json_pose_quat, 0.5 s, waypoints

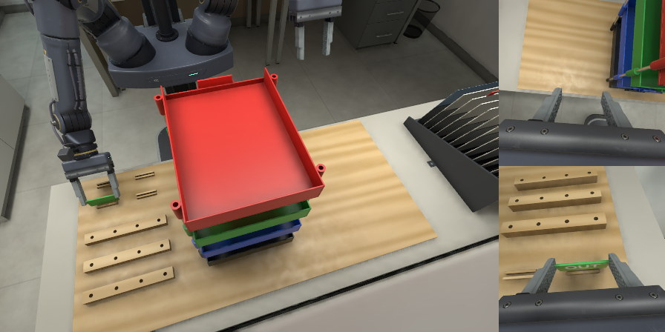R 591 -291 58, 71 -1 -71, -1 -100 0, 79. L 505 342 352, 42 0 -91, 1 -100 0, 60. Base. Camera 1012 9 749, -50 17 -85, 29 96 3
{"right": {"position": [0.591, -0.291, 0.058], "rotation": [0.001, 0.924, -0.006, 0.382], "gripper": 0.079}, "left": {"position": [0.505, 0.342, 0.352], "rotation": [0.001, -0.977, -0.003, -0.215], "gripper": 0.060}, "base": [0.000, 0.000, 0.000]}

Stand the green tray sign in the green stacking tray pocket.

{"right": {"position": [0.537, -0.194, 0.154], "rotation": [0.011, 0.924, 0.000, 0.381], "gripper": 0.075}, "left": {"rotation": [0.001, -0.976, -0.003, -0.216]}}
